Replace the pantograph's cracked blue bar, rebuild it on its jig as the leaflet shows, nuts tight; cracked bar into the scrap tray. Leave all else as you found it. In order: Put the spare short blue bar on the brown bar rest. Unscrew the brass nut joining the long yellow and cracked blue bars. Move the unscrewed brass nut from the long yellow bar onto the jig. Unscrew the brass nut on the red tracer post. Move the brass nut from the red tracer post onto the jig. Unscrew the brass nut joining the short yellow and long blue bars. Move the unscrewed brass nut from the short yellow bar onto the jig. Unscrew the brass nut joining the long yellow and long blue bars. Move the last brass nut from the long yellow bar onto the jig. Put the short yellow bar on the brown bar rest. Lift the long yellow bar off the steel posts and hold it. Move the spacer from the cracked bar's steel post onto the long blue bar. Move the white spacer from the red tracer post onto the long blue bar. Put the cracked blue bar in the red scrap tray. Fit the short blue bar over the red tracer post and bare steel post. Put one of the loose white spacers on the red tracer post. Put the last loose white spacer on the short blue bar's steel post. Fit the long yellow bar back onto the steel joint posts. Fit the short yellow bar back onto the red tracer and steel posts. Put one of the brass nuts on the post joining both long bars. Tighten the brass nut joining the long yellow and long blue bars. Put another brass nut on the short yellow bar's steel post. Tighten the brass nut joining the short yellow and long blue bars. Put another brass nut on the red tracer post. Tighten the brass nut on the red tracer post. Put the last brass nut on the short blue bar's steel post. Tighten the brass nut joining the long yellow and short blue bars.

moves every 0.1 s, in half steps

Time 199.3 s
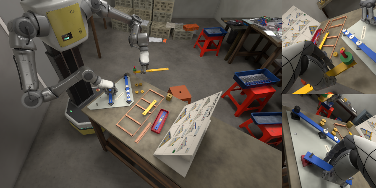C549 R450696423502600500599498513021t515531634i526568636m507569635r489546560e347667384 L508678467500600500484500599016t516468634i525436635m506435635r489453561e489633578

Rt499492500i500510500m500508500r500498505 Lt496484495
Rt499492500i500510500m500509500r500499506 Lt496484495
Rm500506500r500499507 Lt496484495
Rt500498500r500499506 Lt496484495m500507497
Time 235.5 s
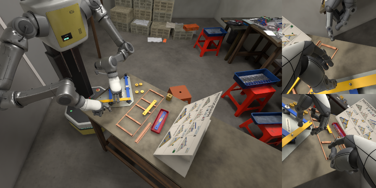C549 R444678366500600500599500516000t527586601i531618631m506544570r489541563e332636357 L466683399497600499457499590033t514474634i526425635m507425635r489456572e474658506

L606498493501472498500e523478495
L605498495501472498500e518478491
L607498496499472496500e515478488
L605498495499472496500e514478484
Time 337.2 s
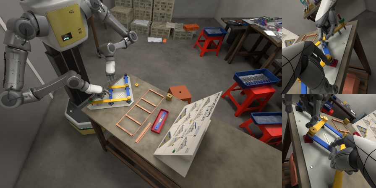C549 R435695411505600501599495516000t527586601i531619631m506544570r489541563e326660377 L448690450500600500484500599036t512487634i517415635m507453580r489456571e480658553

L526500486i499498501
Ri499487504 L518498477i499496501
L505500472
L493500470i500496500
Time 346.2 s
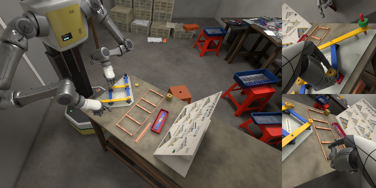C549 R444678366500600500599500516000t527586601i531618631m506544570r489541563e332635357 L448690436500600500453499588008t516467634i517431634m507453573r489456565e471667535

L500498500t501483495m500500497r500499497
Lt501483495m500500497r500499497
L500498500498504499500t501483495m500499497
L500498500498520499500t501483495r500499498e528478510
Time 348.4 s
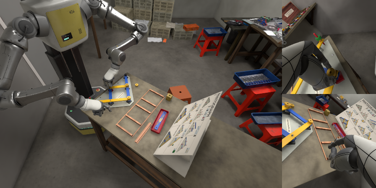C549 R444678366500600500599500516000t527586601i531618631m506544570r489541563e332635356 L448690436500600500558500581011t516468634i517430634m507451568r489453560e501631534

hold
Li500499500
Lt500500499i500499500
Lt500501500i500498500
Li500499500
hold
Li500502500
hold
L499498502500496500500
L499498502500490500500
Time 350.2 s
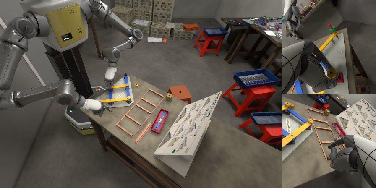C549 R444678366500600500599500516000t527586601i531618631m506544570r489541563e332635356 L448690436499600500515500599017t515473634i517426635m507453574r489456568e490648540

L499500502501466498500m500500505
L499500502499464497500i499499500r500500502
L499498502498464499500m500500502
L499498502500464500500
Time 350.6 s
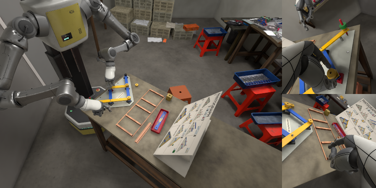C549 R444678366500600500599500516000t527586601i531618631m506544570r489541563e332635357 L448690436499600500489500599018t515474634i516425635m507453579r489456571e483656540

L499498502501466498500
L499500502501466498500
L499500502501468498500
L499500502501470498500e475522481
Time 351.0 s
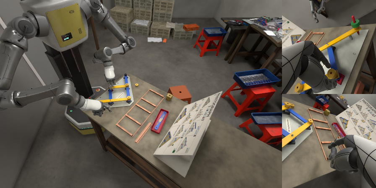C549 R444678366500600500599500516000t527586601i531618631m506544570r489541563e332635357 L449690436499600500464500593018t515474634i516424635m507453580r489456571e476663537

L499498502500476500500
L499498502500484500500
hold
hold
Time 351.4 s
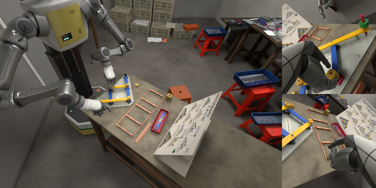C549 R444678366500600500599500516000t527586601i531618631m506544570r489541563e332635357 L449690436499600500452500588018t515474634i516424635m507453580r489456571e472666535

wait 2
Lt500499500i500502500
Lt501495500i500505500
hold
Li500505500
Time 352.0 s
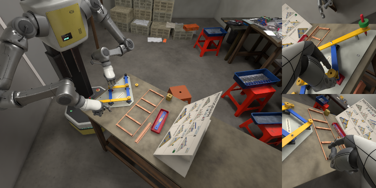C549 R444678366500600500599500516000t527586601i531618631m506544570r489541563e332635357 L448690436500600500453500588013t515470634i516429635m507453580r489456571e472666535

Lt500501500i500505500
Li500505500
Li501505500
hold
Lt501494499i501506498m500500499
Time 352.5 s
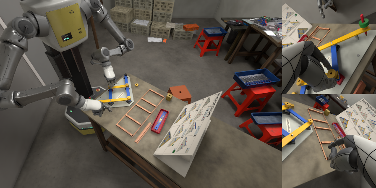C549 R444678366500600500599500516000t527586601i531618631m506544570r489541563e332635357 L449690436500600500453500588011t515471634i517434636m507453580r489456571e472666535

Lt501487497i501512496m500500497r500500497
Lt501482495i502516494m500500496
Lt501484495r500500497
Lt501483495i503517494m500500497r500500497
Lt501484496m500500497r500500497
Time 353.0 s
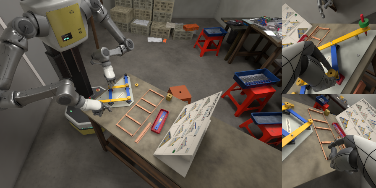C549 R444678366500600500599500516000t527586601i531618631m506544570r489541563e332635357 L449690436500600500453500588009t515469634i517435635m507453575r489456567e472666535

Lt501484496m500500497r500500497
Lt501484496m500500497r500499497
Lt501484495m500500497r500499497
Lt501484495m500500497r500499497
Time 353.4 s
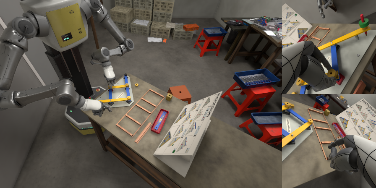C549 R444678366500600500599500516000t527586601i531618631m506544570r489541563e332635357 L449690436500600500453500588009t515469634i517435635m507452572r489455563e472666535

L497498503t501484495m500500497
Lt501484495m500500497r500499498
Lt501484496m500499498
Lt501484496m500499498r500499499
Lt501484495
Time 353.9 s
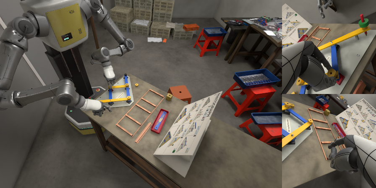C549 R444678366500600500599500516000t527586601i531618631m506544570r489541563e332635357 L448690436500600500453500588009t515469634i517434635m507452568r489454561e472666535

L497498501500510500500t501484495
L497498501500526500500t501484495
L499498504500538500500t501484496
L499498504500542500500t500484496
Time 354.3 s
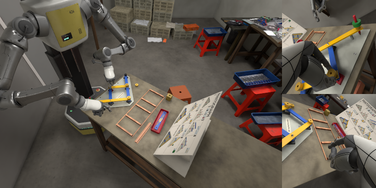C549 R444678366500600500599500516000t527586601i531618631m506544570r489541563e332635356 L448690436500600500468500595009t515468634i517434635m507451567r489454560e477662537

L499498504500544500500t500484495i503517494
L499498504499544502500t500485495e548452514
L499498504499544502500t500485495
L499498502499544502500t500485496
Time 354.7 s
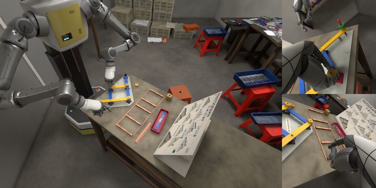C549 R444678366500600500599500516000t527586601i531618631m506544570r489541563e332635356 L448690436500600500500500600009t516468634i517434635m507451567r489454560e486653539

L499498504499542502500t500485496
L499498504499542502500t500485496
L499498504500534500500t500485496
L499498504500518500500t500485496
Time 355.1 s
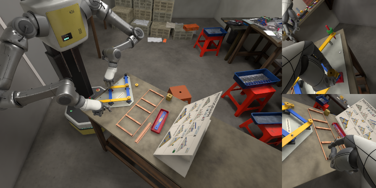C549 R444678366500600500599500516000t527586601i531618631m506544570r489541563e332635357 L448690436500600500528500596009t516468634i517434635m507451567r489454560e494643539

Lt500485496
Lt500485496
Lt500485496
L499498502t499492498i501509497
Lt500500499i500501500
Lt500501500i500499500
hold
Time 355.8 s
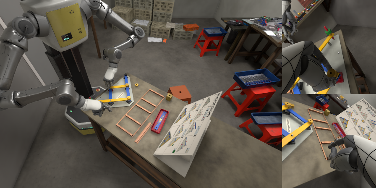C549 R444678366500600500599500516000t527586601i531618631m506544570r489541563e332635357 L448690436500600500530500595012t515470634i517432636m507451567r489454560e494642539

Lt500501500i500500499
Li500499500
Lt499505500i500495500m500500501r500500501
Lt499505500i500493500m500500502r500502505
Lm500501508r500503507
Lt500501500m500500506r500502507
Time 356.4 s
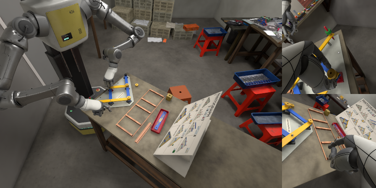C549 R444678366500600500599500516000t527586601i531618631m506544570r489541563e332635357 L448690436500600500530500595020t514475634i516425635m507452570r489456565e494642539

Lt500499500m500500507r500501506
Lm500501505r500500504
L499498502500498500500i500501500
L499498504500492500500m500501503
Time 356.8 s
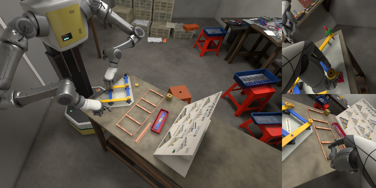C549 R444678366500600500599500516000t527586601i531618631m506544570r489541563e332635356 L448690436500600500530500595019t515474634i517424635m507453578r489457571e494642539

L499498504500486500500
L499498502500478500500
L499500502498472499500
L499500502498468499500
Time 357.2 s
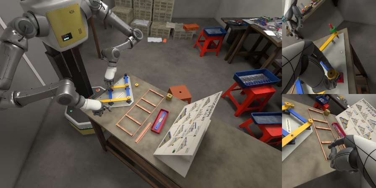C549 R444678366500600500599500516000t527586601i531618631m506544570r489541563e332635356 L448690436500600500515500599018t515474634i517425635m507454580r489457571e490648540

L499500502500466500500
L499498502500466500500
L499498502501466498500e473530491
L499500502501466498500
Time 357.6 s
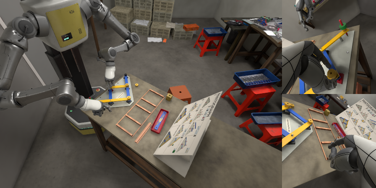C549 R444678366500600500599500516000t527586601i531618631m506544570r489541563e332635356 L448689436499600500490500599018t515474634i517425635m507454580r489457571e484655539

L499500502500466500500
L499498502500468500500
L499500504501468498500
L499500502501470498500
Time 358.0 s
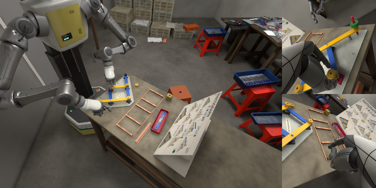C549 R444678366500600500599500516000t527586601i531618631m506544570r489541563e332635356 L448690436499600500466500594018t515474634i517425635m507454580r489457571e477662537

L499500502501476498500
L499498502501482498500
L499498504500490500500
hold
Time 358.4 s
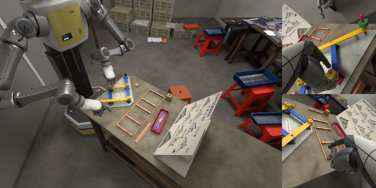C549 R444678366500600500599500516000t527586601i531618631m506544570r489541563e332635357 L448690436499600500453500588018t515474634i517425635m507454580r489457571e472666535

hold
hold
Lt500498500i499503500
Lt501496500i500505500
Li500505500
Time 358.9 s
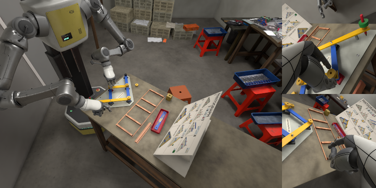C549 R444678366500600500599500516000t527586601i531618631m506544570r489541563e332635357 L448690436499600500453500588014t515471634i516428635m507454580r489457571e472666535

Lt500497500i500505500
Lt500497500i500505500
Li500505500
Lt500501500i501506500
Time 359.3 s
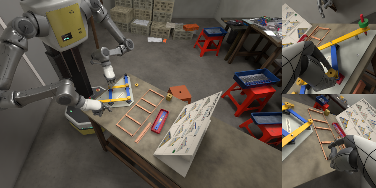C549 R444678366500600500599500516000t527586601i531618631m506544570r489541563e332635357 L448690436500600500453500588010t515470634i516433636m507454580r489457571e472666535

Lt500495499i501506498
Lt501488497i502512496m500500497r500500497
Lt502482495i503516494
Lt501483495m500500496r500500497
Lt501483495i502517494m500500497r500500497
Lt501484495i502517494m500500497r500500497
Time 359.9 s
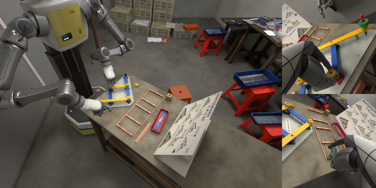C549 R444678366500600500599500516000t527586601i531618631m506544570r489541563e332635357 L448690436500600500453500588008t516468634i517434635m507453576r489457567e472666535

Lt501484495m500500497r500500497
Lt502483495m500500497r500499497
L499498502500510500500t502484495m500500497r500499497
L499498502500528500500t501484495m500500497r500499497
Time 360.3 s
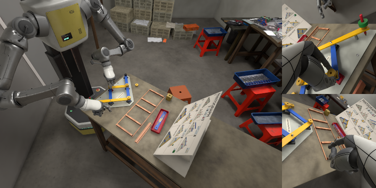C549 R444678366500600500599500516000t527586601i531618631m506544570r489541563e332635357 L448690436500600500455499589008t516468634i517434635m507453572r489456563e473665535

L499498502498540499500t501484495m500500497r500499498e545462517
L499498502498544499500t501484495m500499497r500499498
L499498502500546500500t501484495r500499499
L499498502499546502500t501484495m500499499r500498499
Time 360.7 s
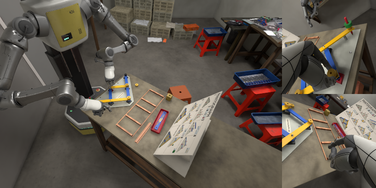C549 R444678366500600500599500516000t527586601i531618631m506544570r489541563e332635356 L448690436501600500485500599008t516468634i517434635m507452568r489455561e482657539

L499498502499546502500t501484495
L499498502499546502500t501484495
L499498502499546502500t501484495
L499498502500546500500t501484496
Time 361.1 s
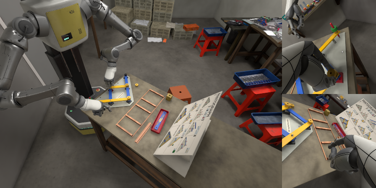C549 R444678366500600500599500516000t527586601i531618631m506544570r489541563e332635356 L448690436500600500519500598009t516468634i517434635m508452568r489453560e492646539

L499498502500546500500t501484496
L499498502499546502500t501484496
L499498502499534502500t501484495
L501498503499518502500t501484495
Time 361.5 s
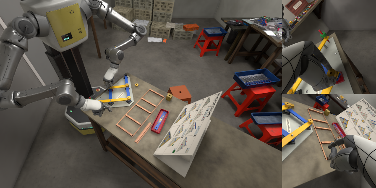C549 R444678366500600500599500516000t527586601i531618631m506544570r489541563e332635356 L448690436500600500547500588009t516468634i517434635m508452568r489453560e499635536

Lt501484495
L499498502t501484495
Lt501484496
Lt501492498i502509497
Lt500500499i500500501
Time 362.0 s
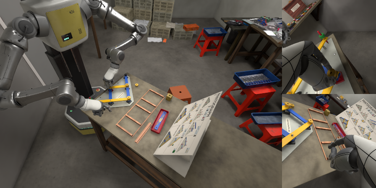C549 R444678366500600500599500516000t527586601i531618631m506544570r489541563e332635356 L448690436499600500549501587009t516468634i516433636m508452568r489453560e499634536

Lt500501500i500499500
hold
Lt500501500i500500499
Lt500501500i500499500
Lt499505500i500495500m500500501
Lt499508500i500492500m500502504r500502505
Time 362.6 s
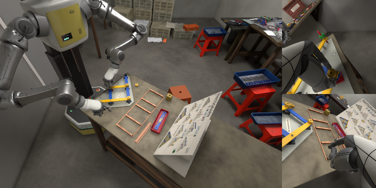C549 R444678366500600500599500516000t527586601i531618631m506544570r489541563e332635356 L448690436499600500550501587016t515472634i516428636m508452569r489453560e499634536

Lt499506500m499501507
Lt500502500m499501508r500501506
Li500499500m499500507r500501506
Lm500500502r500501505
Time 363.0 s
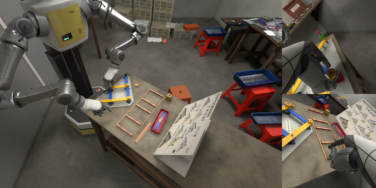C549 R444678366500600500599500516000t527586601i531618631m506544570r489541563e332635356 L448690436499600500550500587021t514476634i516422636m507454578r489455568e500634536

Li500501500m500500503r500502504
Lr500501502
L499492504
L499478504m500499501
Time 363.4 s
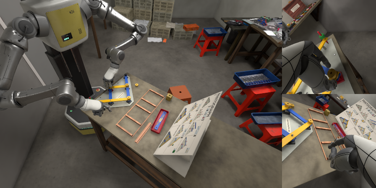C549 R444678366500600500599500516000t527586601i531618631m506544570r489541563e332635356 L448689436499600500550501587021t514476634i516423636m507454580r489457571e500634536

L512470508501494498500
L535470516501486498500
L555478525500476500500
L568488531500470500500
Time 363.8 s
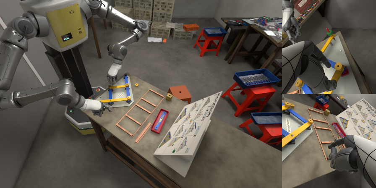C549 R444678366500600500599500516000t527586601i531618631m506544570r489541563e332635356 L457683439500600500538500593021t514476634i516423636m507453580r489457571e501631542

R498498506500498500500 L577496534500468500500
R495498509500494500500 L578498533500468500500
R491500514500486500500 L578500533500466500500
R485502518500478500500 L577500534500466500500e493486551
